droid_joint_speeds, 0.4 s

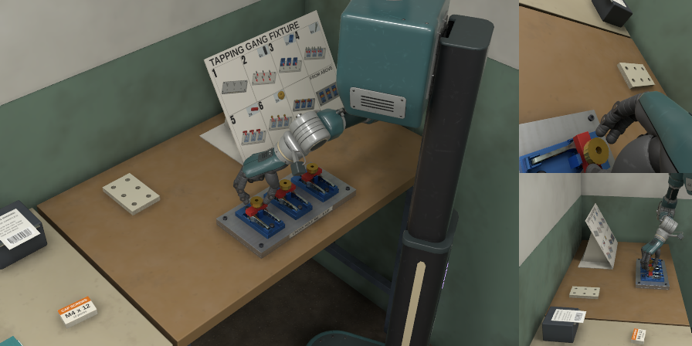R joints -5 28 -58 123 -20 -69 49, 304 19 84, 6 1 -100, 95 29 6, 32, tips 16 24 124, 24 70 125, 6 71 125, -10 43 56, -22 42 51. Torso joints 863. Base. Camera -168 1182 1159, 29 -73 -62, -93 -37 0

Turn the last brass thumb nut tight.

[1.16, 0.58, -0.72, -0.19, 2.00, 0.97, -1.78, 0.64, -0.003, -0.005, 0.000, 0.000, -0.001, 0.003, 0.000, 0.002, 0.000, 0.000, -0.006, 0.016, -0.002, -0.001, 0.008, 0.000, 0.000, 0.000, 0.000]
